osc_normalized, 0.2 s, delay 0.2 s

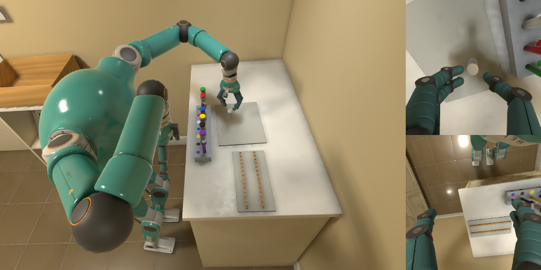R 278 -142 1079, 0 0 -100, 0 100 0, 126, tips 0 -75 146, 12 74 147, -12 74 147. L 453 296 894, 1 0 -100, -95 30 -1, 33, tips 0 26 146, 12 -24 147, -12 -24 147. Base. Camera 468 -575 1670, -12 65 -75, 99 10 -7

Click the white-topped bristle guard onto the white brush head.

[0.000, 0.000, 0.000, 0.000, 0.000, 0.000, -1.00, 0.000, 0.000, 0.000, 0.000, 0.000, 0.000, 0.000, 0.000, 0.000, -0.002, -0.006, -0.087, 0.000, 0.000, 0.000, 0.49, 0.000, 0.000, 0.000, 0.000, 0.000, 0.000, 0.000, 0.000, 0.000, 0.000, 0.000, 0.000]
